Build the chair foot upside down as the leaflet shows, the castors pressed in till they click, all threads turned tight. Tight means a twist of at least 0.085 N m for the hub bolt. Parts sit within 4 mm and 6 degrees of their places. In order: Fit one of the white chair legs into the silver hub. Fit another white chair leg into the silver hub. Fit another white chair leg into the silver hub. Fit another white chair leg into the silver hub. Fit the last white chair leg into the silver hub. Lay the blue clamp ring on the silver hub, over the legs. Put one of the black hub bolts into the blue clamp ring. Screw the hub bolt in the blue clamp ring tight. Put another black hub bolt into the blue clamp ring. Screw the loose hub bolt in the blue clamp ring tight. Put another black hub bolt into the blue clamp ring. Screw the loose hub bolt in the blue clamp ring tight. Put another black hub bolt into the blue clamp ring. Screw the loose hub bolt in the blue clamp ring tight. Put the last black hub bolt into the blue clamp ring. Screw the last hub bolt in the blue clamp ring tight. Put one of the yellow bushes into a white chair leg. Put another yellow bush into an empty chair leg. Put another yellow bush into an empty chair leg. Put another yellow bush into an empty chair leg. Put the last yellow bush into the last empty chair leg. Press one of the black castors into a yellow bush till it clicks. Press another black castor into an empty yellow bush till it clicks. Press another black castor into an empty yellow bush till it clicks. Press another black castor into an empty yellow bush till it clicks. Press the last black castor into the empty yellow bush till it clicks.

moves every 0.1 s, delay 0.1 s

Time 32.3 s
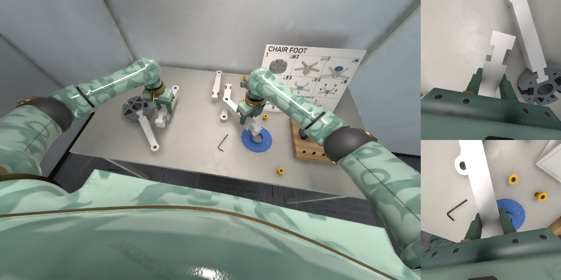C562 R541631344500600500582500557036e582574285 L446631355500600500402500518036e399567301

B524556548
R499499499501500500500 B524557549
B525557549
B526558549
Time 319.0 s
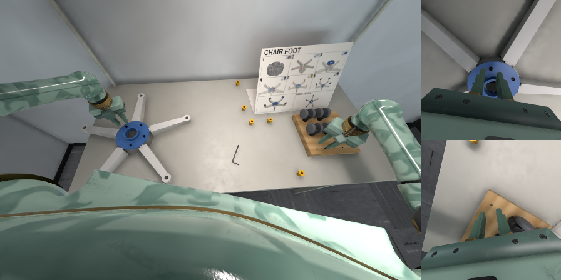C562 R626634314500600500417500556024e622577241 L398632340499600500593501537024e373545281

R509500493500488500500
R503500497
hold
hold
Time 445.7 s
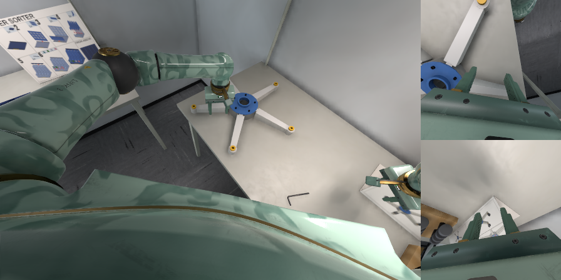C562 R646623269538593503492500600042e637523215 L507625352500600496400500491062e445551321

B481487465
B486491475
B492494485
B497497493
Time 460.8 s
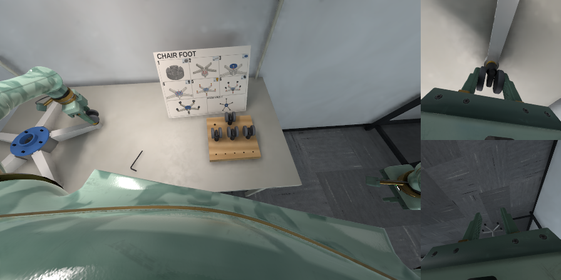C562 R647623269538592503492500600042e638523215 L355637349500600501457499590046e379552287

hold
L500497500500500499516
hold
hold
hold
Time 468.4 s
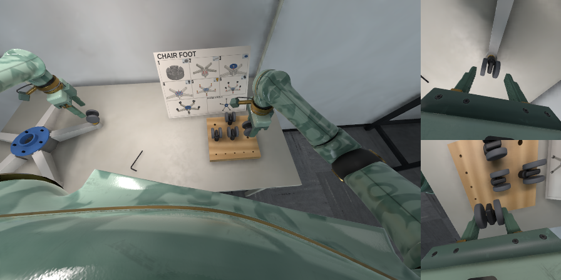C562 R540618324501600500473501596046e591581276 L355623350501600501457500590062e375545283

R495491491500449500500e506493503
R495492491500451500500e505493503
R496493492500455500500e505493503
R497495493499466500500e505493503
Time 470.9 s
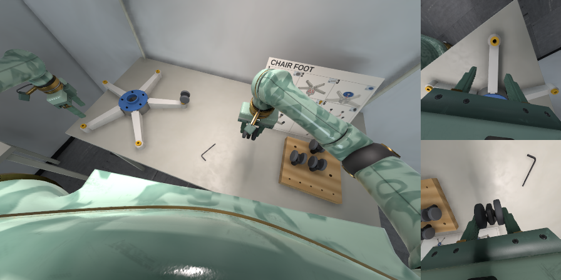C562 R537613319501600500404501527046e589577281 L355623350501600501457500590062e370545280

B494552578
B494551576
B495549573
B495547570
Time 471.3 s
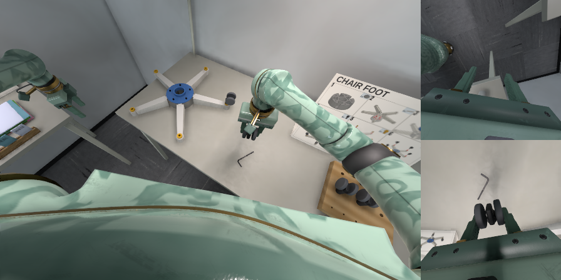C562 R538613319501600500404501527046e590577281 L355623350501600501457500590062e371545280

B495544565
B496540559
B497535552
B497531546
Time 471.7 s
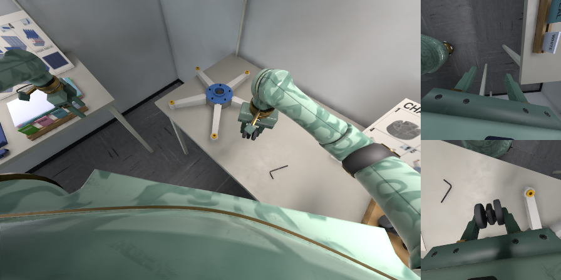C562 R538613319501600500404501527046e591577280 L356623350501600501457500590062e372545281

B498526539
B499521530
B499515521
B499509513
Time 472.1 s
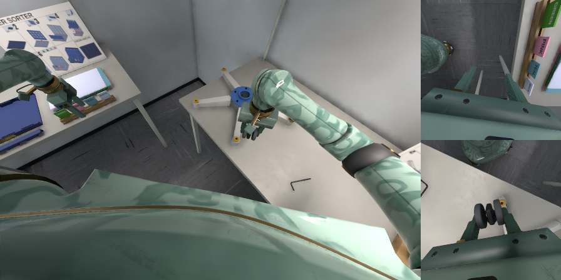C562 R538613319501600500404501527046e594577278 L356623350501600501457500590062e375545283

hold
hold
hold
hold
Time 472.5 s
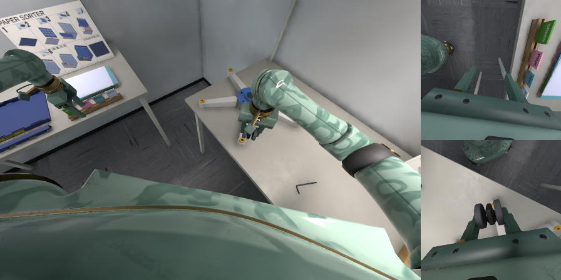C562 R537613319501600500404501527046e593577278 L355623350501600501457500590062e374545283

hold
R498508498
R497518497500499500500
R496526496500498501500
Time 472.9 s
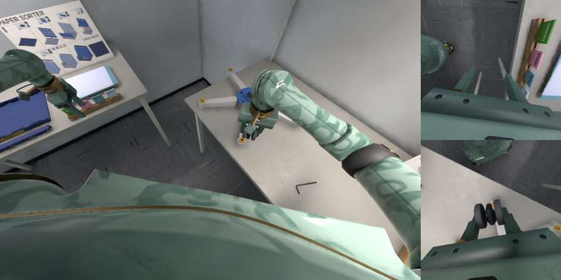C562 R537616319501600500404501527046e592580276 L355623350501600501457500590062e375545283

R495529496
R496524496501499500500
R497517497501499500500e492514489
R498509498
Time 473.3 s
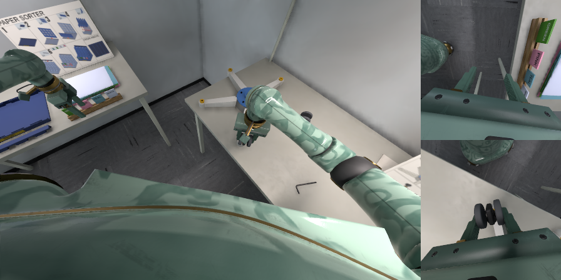C562 R535626317500600500403500525046e589587271 L355623350501600501457500590062e375545283

hold
hold
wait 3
R499499500
hold
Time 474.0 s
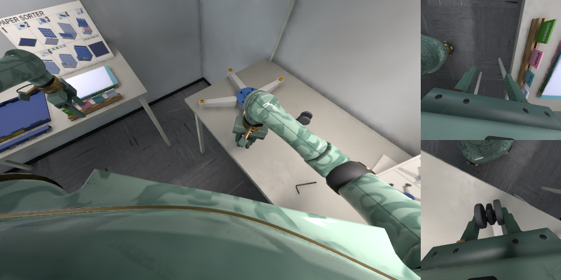C562 R535628317500600500403500525046e588588270 L355623350501600501457500590062e375545283

hold
hold
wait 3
R503502510
R505506519500501500500
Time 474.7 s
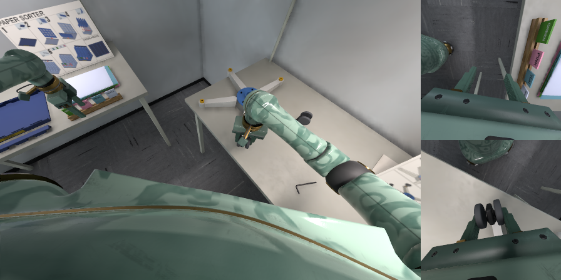C562 R535628319500600500403500525046e588588271 L355623350501600501457500590062e375545284

R505507519
R503507513
R502507507
R501507502
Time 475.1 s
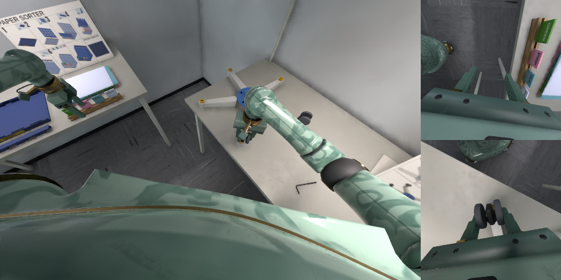C562 R537632325500600500403500526046e585588272 L355623350501600501457500590062e375545283

R500505500
hold
hold
hold
R500506500
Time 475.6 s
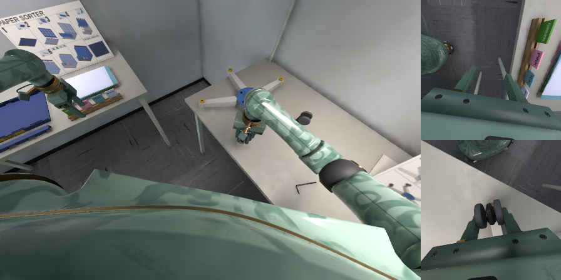C562 R537633325500600500403500526046e585589272 L355623350501600501457500590062e375545283

R500513500
R500514500
R500510500
R501509500
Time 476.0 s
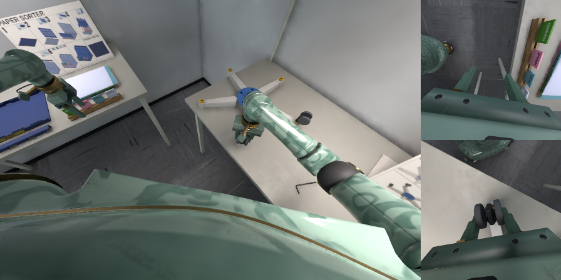C562 R536637325500600500403500526046e584590271 L355623350501600501457500590062e375545284

R501511500
R501512500
hold
R500507500
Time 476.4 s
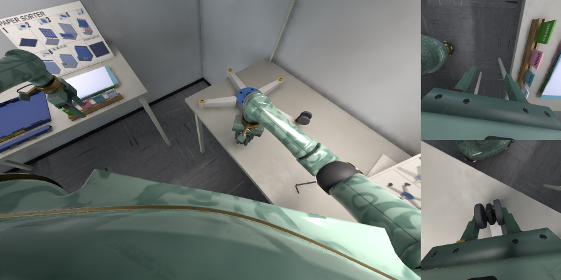C562 R537638325500600500403500526046e583590271 L355623350501600501457500590062e375545284

R500503500
R500499500
R500496500e499501499
hold
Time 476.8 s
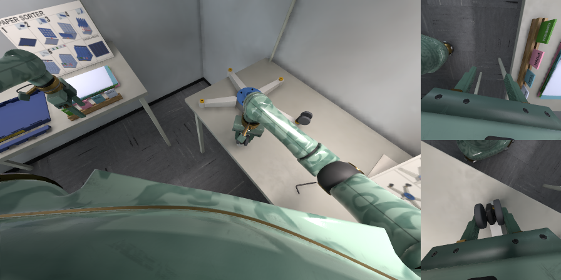C562 R536637324500600500403500526046e584590270 L355623350501600501457500590062e374545283

R500496501
hold
hold
hold
R500496500500500500516
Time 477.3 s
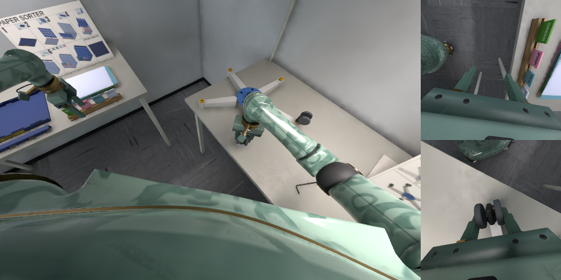C562 R536637324500600499403500526046e583590270 L355623350501600501457500590062e374545283

hold
hold
hold
hold
hold
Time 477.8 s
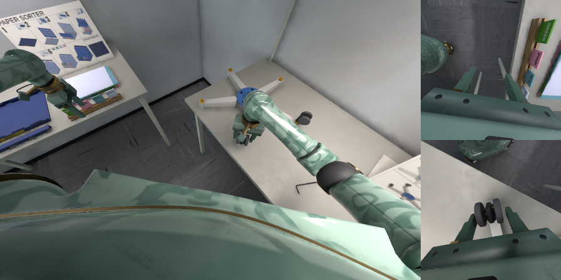C562 R536636325500600499403500526062e583590270 L355623350501600501457500590062e375545283

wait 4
R500488499
R500475499500501500500
R501466500500504500500
R501466501500510500500
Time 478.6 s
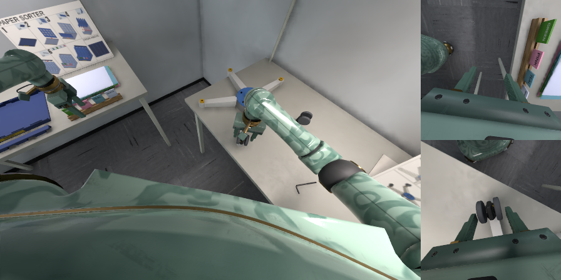C562 R536631324500600500403500526062e585588272 L355623350501600501457500590062e375545283

R501473502500521500500
R501483503499532499500
R502492504499542499500e503490508
R502497505499549500500e502493506
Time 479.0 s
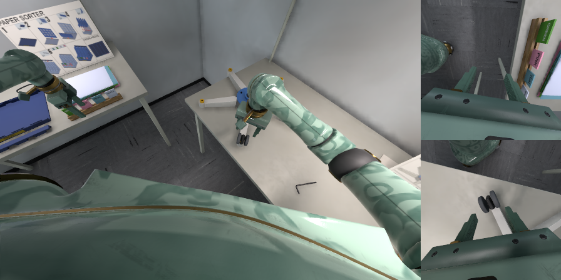C562 R537620326500600500419500558062e588580278 L355623350501600501457500590062e375545283

R502500504499553500500e502494505
R502501504499555499500e502493505
R502502505499554499500e501493504
R502503505499553499500e501494504
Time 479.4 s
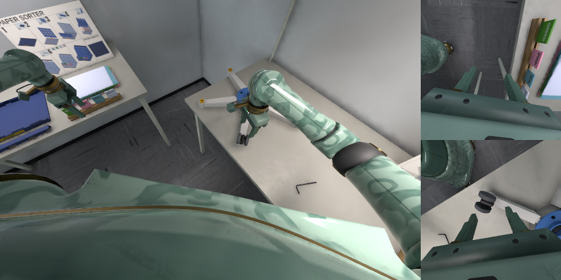C562 R537620327500600499473501596062e589578279 L355623350501600501457500590062e374545283

R502503505500553499500e501494504
R502503504500555499500e501495504
R502502505499555499500e501495504
R502502505499553498500e500495504
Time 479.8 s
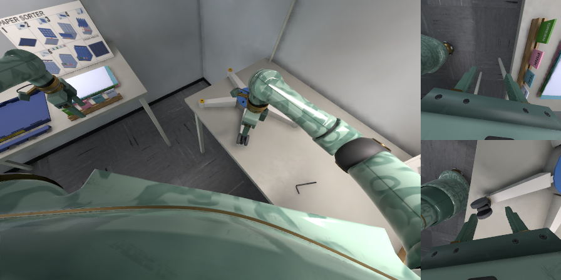C562 R538622330500600498549502587062e590576281 L355623350501600501457500590062e375545283

R502502504500551498500
R502502504500548498500
R502502503500537499500
R501501502500524500500
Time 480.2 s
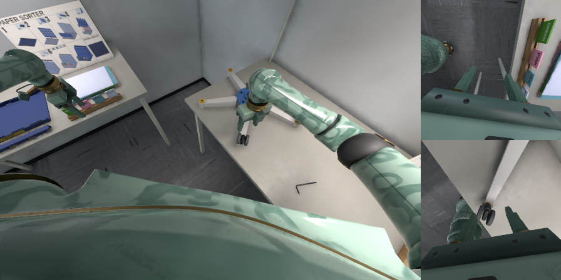C562 R539623332501600497595500531062e590574283 L355623350501600501457500590062e375545283

R500500501500512500500
R500499500500504500500
hold
hold
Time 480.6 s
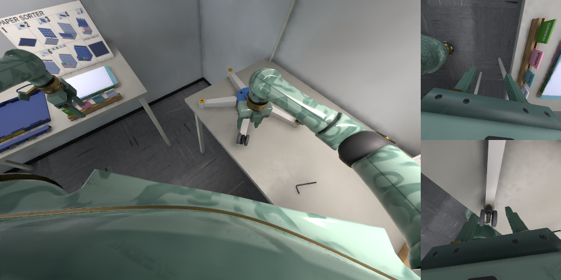C562 R539623332500600497600500508062e590573283 L355623350501600501457500590062e375545283

hold
B500497495
B501492487
B502486477
B502480467
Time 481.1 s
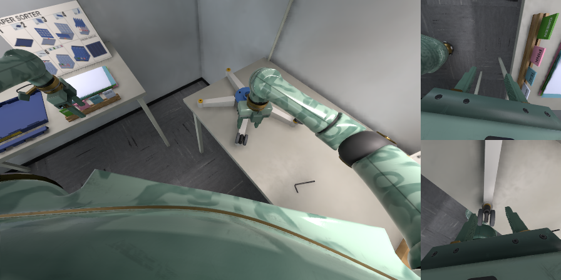C562 R539623332500600497600500509062e592573282 L356623350501600501457500590062e377545285

B502474457
B502469449
B503464440
B503460433
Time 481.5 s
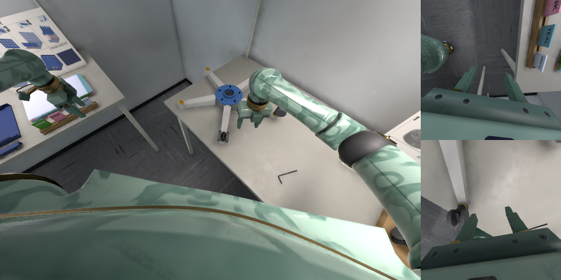C562 R539623332500600497600500509062e590573283 L356623350501600501457500590062e375545283

B503457429
B502453423
B502451420
B502450417
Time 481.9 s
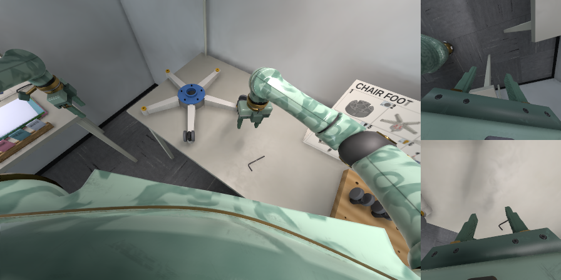C562 R539623332500600497600500509062e595573280 L355623350501600501457500590062e380545287

B503450417
B503449416
B503449417
B502452421
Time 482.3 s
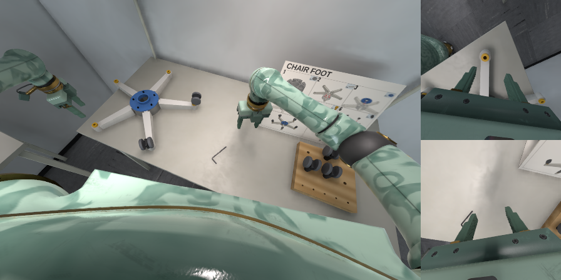C562 R539623332500600496600500509062e594573280 L355623350501600500457500590062e379545287

B502454423
B502457429
B503460435
B503465442
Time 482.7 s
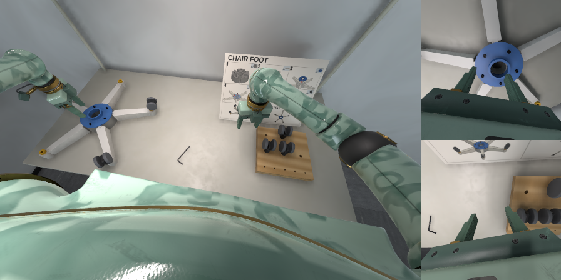C562 R539623332500600497600500509062e594573281 L355623350501600501457500590062e378545286

B502470450
R498499499 B502475458
B502481468
B502487478
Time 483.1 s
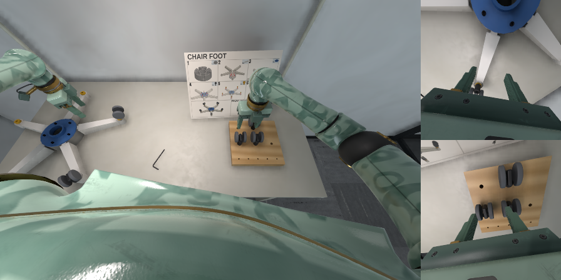C562 R539623332500600497600500509062e590573283 L355623350501600501457500590062e374545284

B501492488
hold
hold
hold
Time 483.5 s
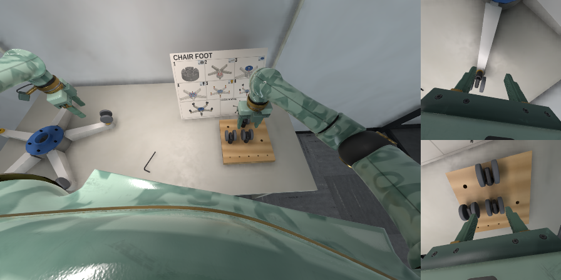C562 R539623332500600497600500509062e590573283 L355623350501600501457500590062e374545283

hold
hold
hold
hold
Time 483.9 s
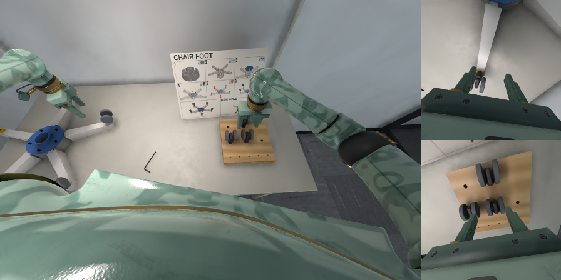C562 R539623332500600497600500509062e590573283 L355623350501600501457500590062e374545283

R503503497
R507505495500501500500
R508506495
R506505495
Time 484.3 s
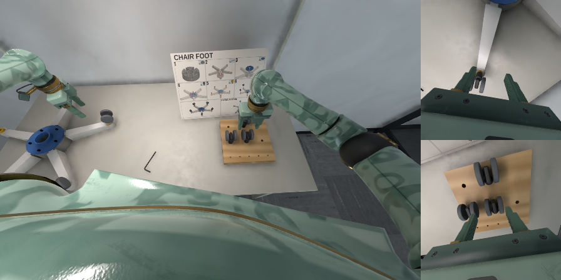C562 R540624331500600497600500508062e591573282 L355623350501600501457500590062e375545283

hold
hold
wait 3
R501499500
hold
